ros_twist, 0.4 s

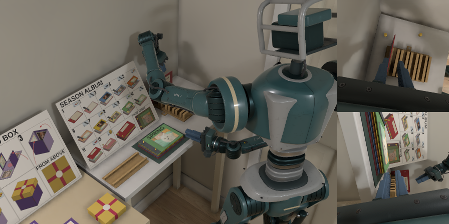R 332 239 44, 72 69 -2, -6 9 99, 13. L 657 274 185, 24 -36 -90, -82 -57 0, 22. Base. Camera -867 652 1155, 76 -20 -62, -26 -96 0

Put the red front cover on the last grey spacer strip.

right_twist: {linear: {x: 0.000, y: 0.000, z: 0.000}, angular: {x: 0.00, y: 0.00, z: 0.00}}
right_gripper: {position: 0.013}
left_twist: {linear: {x: 0.008, y: -0.004, z: -0.026}, angular: {x: 0.00, y: 0.00, z: 0.00}}
left_gripper: {position: 0.022}
cmd_vel: {linear: {x: 0.000, y: 0.000}, angular: {z: 0.000}}
